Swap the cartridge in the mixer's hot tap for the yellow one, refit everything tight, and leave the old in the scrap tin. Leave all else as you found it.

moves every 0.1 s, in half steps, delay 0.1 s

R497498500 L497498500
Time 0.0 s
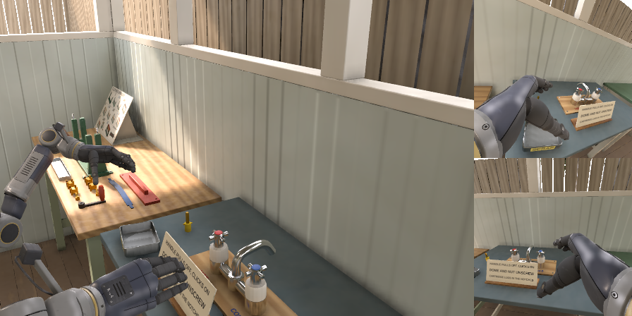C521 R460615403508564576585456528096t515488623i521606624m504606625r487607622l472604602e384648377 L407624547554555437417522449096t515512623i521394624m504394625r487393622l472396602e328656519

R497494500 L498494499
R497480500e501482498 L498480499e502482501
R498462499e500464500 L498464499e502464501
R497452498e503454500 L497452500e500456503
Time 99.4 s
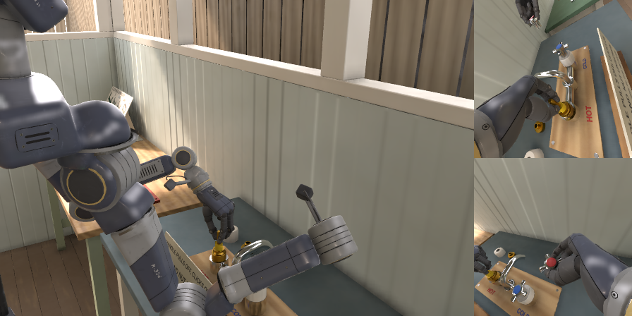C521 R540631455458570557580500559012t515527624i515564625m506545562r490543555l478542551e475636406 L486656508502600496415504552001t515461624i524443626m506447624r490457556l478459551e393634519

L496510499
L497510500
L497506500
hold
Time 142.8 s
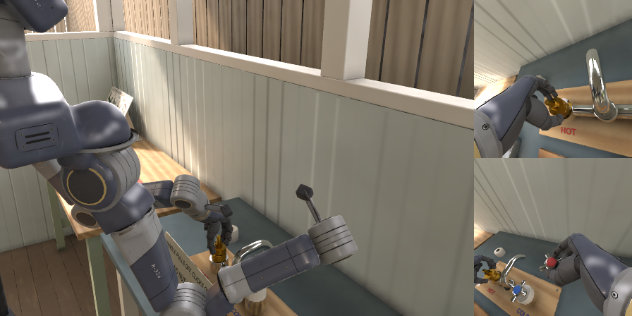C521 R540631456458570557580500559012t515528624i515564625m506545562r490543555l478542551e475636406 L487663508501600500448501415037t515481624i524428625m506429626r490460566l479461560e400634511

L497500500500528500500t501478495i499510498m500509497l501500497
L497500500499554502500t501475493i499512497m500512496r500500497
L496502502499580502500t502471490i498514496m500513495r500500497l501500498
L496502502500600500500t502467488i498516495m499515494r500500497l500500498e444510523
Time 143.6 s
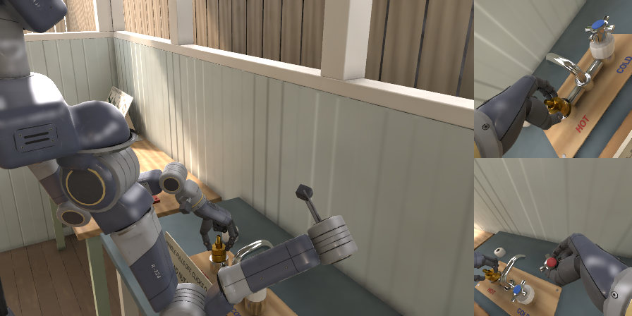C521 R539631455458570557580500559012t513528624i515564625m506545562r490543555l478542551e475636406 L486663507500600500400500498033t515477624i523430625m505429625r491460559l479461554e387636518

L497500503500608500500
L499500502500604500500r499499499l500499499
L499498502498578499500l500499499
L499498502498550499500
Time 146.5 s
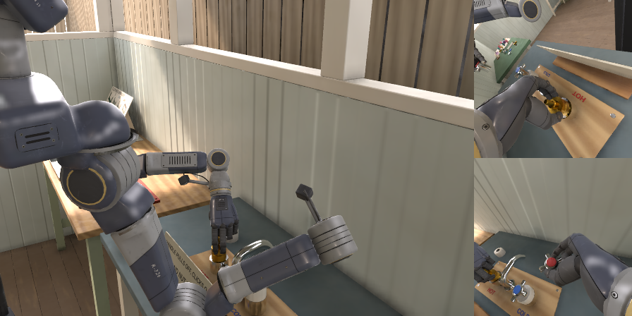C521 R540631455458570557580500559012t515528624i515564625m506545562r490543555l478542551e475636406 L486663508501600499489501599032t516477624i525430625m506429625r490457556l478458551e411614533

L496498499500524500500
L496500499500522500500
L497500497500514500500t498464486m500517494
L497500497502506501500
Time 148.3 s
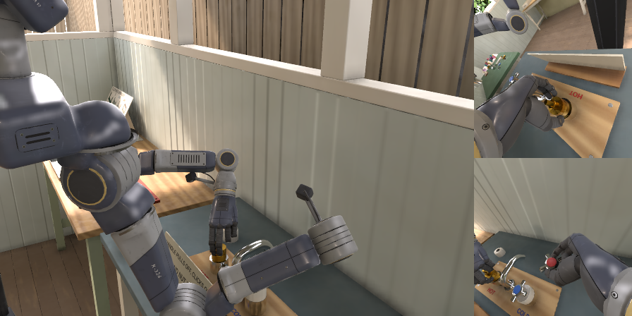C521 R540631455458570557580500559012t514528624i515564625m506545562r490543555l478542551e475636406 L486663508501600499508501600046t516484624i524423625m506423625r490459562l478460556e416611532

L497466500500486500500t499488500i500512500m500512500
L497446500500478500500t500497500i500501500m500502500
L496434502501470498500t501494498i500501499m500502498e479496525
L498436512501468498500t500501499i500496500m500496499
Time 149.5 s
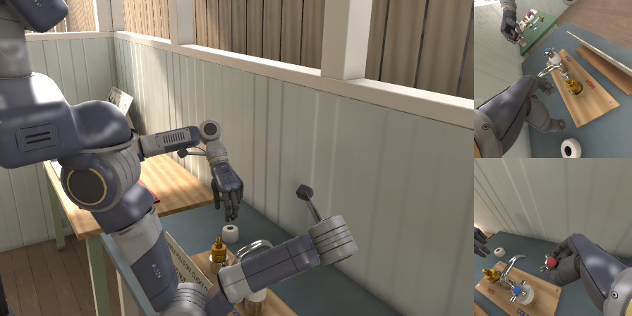C521 R540631456458570557580500559012t514528624i515564625m506545562r490543555l478542551e475636406 L490647530500600500449500586065t515493625i524413626m506413626r490459566l479461559e406610541

L509518573501468498500
L507530563500466500500
L506542552502466501500
L503552539500470500500e491508498
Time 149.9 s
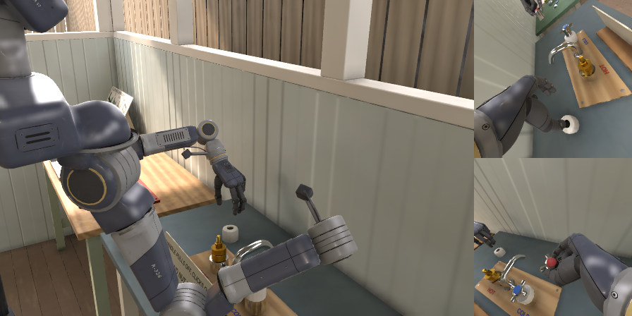C521 R540631455458570557580500559012t514528624i515564625m506545562r490543555l478542551e475636406 L493652546500600500429500570065t515494625i524413626m506413626r490459566l479461559e404609543

L503554531501472498500
L500544521501478498500
L500530513501486498500
L499514504
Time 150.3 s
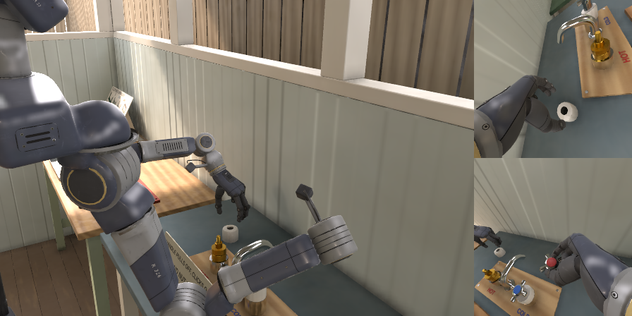C521 R540631456458570557580500559012t514528624i515564625m506545562r490543555l478542551e475636406 L494663554500600500416500554065t515494625i524413626m506413626r490459566l479461559e402612542

L497502500500498500500
hold
hold
Rt507538483 L497518500
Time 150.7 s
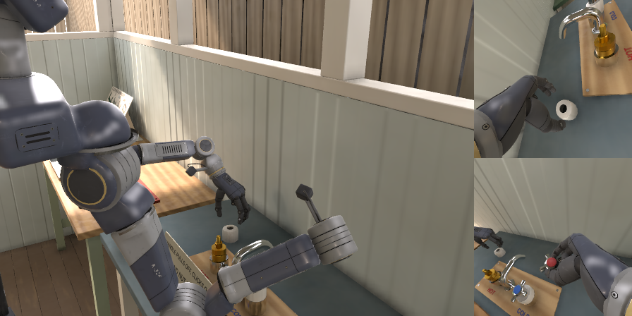C521 R540631455458570557580500559012t514528624i515564625m506545562r490543555l478542551e475636406 L494665554500600500414500551065t515494625i524413626m506413626r490459566l479461559e402613541

L497538500
L496548499
L496548499
L496538499
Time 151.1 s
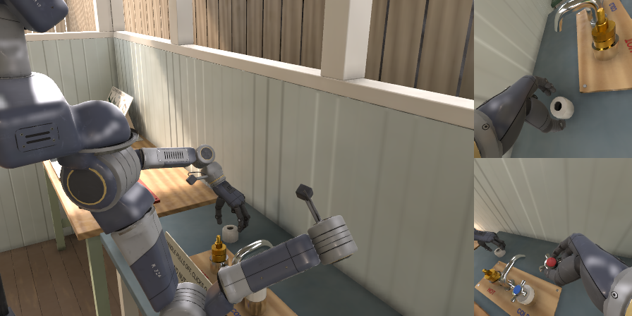C521 R540631456458570557580500559012t516528624i515564625m506545562r490543555l478542551e475636406 L494674555500600500414500551065t515494625i524413626m506413626r490459566l479461559e404614539

L496524499
L497510497
hold
Rt504538483 L497498500
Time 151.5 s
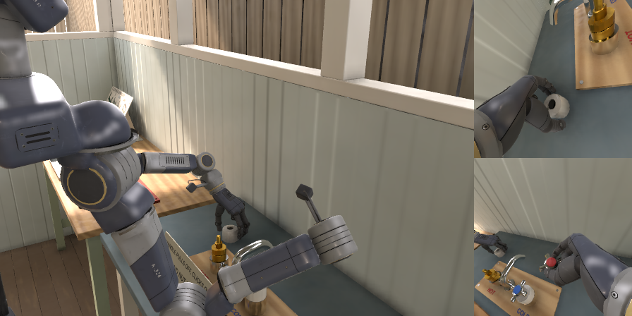C521 R540631455458570557580500559012t516528624i515564625m506545562r490543555l478542551e475636406 L494679554500600500414500551065t515494625i524413626m506413626r490459566l479461559e405615538

Lt500496500i500504500m500504500
Lt500488500i500512500m500512500
Lm500512500
Lt500490500i500506500m500506500
Lt500499500m500502499
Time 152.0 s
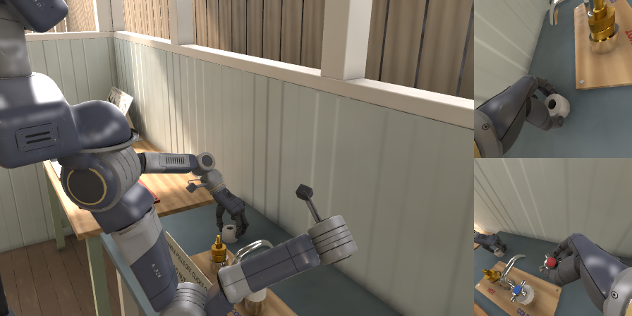C521 R540631455458570557580500559012t516528624i515564625m506545562r490543555l478542551e475636406 L494679555500600500414500551048t515486625i524422626m506423626r490459566l479461559e405615538

Lt501490498i499505499m500505498r500500498l500500498
Lt501482496i499510498m500510497r500500497
Lt501478496i499510498m500510497r500500497l501500497
Lt501478496i499512498m500512497r500500497
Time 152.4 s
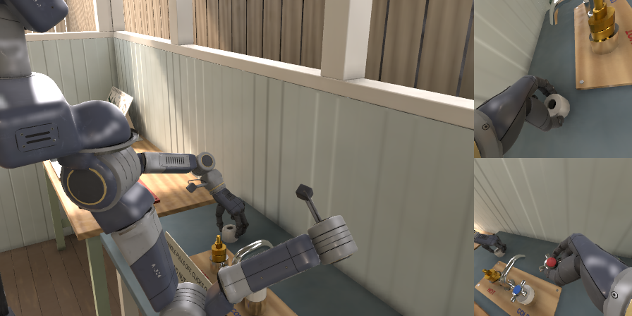C521 R540631455458570557580500559012t516528624i515564625m506545562r490543555l478542551e475636406 L494679555500600500414500551046t515485624i524423625m506424625r490459563l479461558e405615538

Lr500500497l501499498
Lr500500497l500500498
Lr500500497l500500498
hold
Rt503538483 L497494500r500499497l500499498
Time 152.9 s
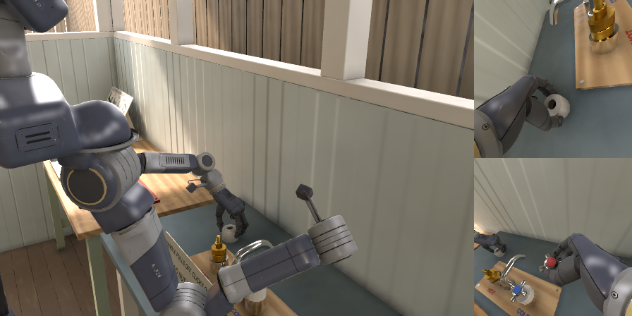C521 R540631455458570557580500559012t516528624i515564625m506545562r490543555l478542551e475636406 L494679555500600500414500551046t515485624i524424625m506424625r490460560l479460554e405615538

L497476500500492500500
L497454500500484500500
L497432497500476500500r499499499l500499498
L495416496500470500500e466500519
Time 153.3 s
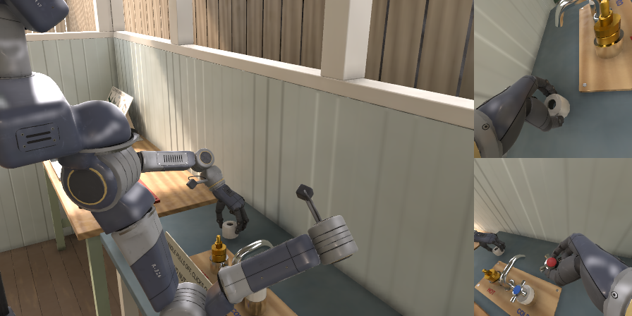C521 R540631456458570557580500559012t514528624i515564625m506545562r490543555l478542551e475636406 L494674555500600500411500546046t515485624i524424625m506424625r490459557l479459552e402616539

L495410493500468500500
L495412488500466500500
L495424472500464500500
L492440454500464500500
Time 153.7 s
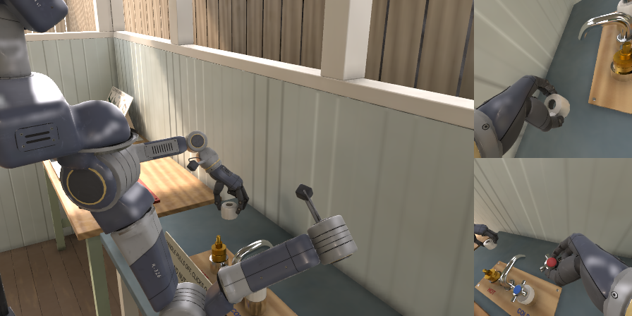C521 R539631456458570557580500560012t514528624i515564625m506545562r490543555l478542551e475636406 L493655553500600501403500523046t515485624i524424625m506424625r490458556l478459551e395616542

L489458436500466500500
L485472422498466499500
L484482411497466500500
L483488405499466502500
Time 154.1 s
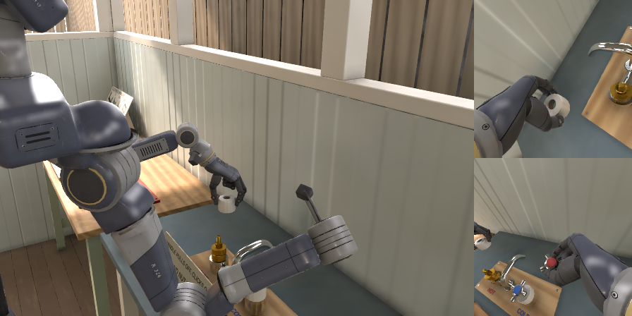C521 R540631455458570557580500560012t514528624i515564625m506545562r490543555l478542551e475636406 L491645540501600501400501496046t515485624i524424625m507424625r490458556l478459551e392620539

L483490405500464500500e516518472
L483490405500464500500e523512472
L485494412500464500500
L486504423500466500500
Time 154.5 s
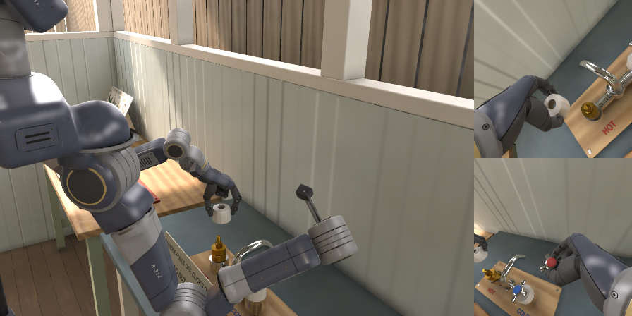C521 R540631455458570557580500559012t514528624i515564625m506545562r490543555l478542551e475636406 L488643519500600501405500470046t515485624i524424625m507424625r490458556l478459551e395625532

L490524453500468500500t502477496r500499499
L494540482497474500500
L497546497497484500500
L496546502500494500500
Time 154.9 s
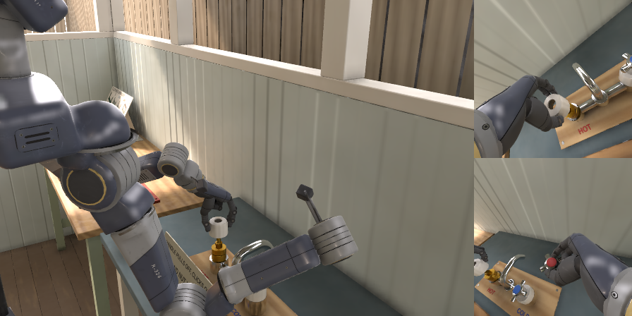C521 R540631455458570557580500559012t514528624i515564625m506545562r490543555l478542551e475636406 L487647508500600500415500448046t515485624i524424625m507424625r490457556l478459551e398628525

L497546500
L497544500e485510496
Rt506538483 L497540500
L497536500
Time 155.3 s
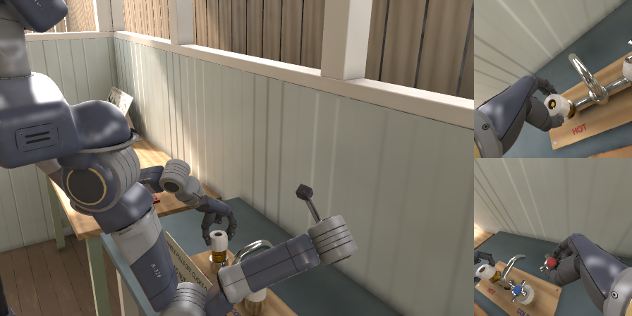C521 R540631455458570557580500560012t514528624i515564625m506545562r490543555l478542551e475636406 L487658508500600500416500446045t515485624i524424625m507424625r490457556l478459551e395631523

L497530500
L496518502
L496508502
hold
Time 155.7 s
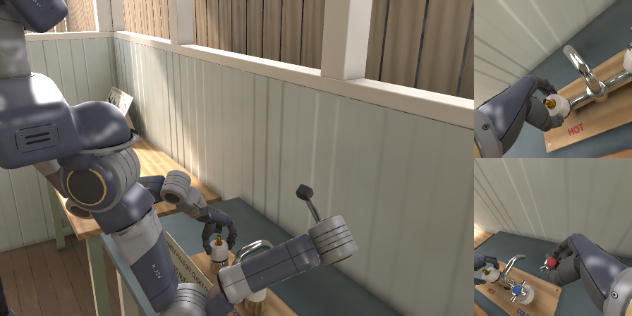C521 R540631455458570557580500559012t514528624i515564625m506545562r490543555l478542551e475636406 L487665508500600500416500446045t515485624i524424625m507424625r490457556l478459551e392633521

L497498500500498500500
hold
hold
L497500500500528500500t502474494i498513498m499513497
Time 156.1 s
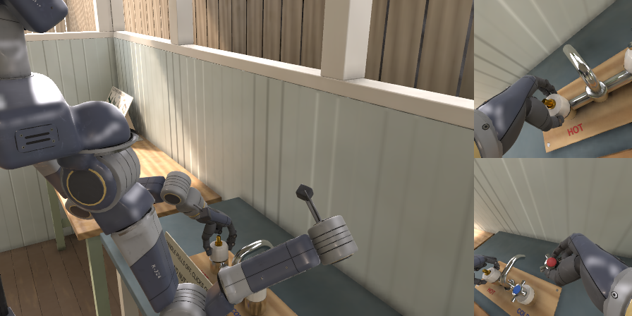C521 R540631455458570557580500559012t514528624i515564625m506545562r490543555l478542551e475636406 L487665508500600500416500445045t516484624i524424625m507424625r490457556l478459551e393633521

L497500500500558500500t502471493i498515497m499514496
L494500500500580500500e469486540
L494500500500596500500
L496500502500600500500i498516497
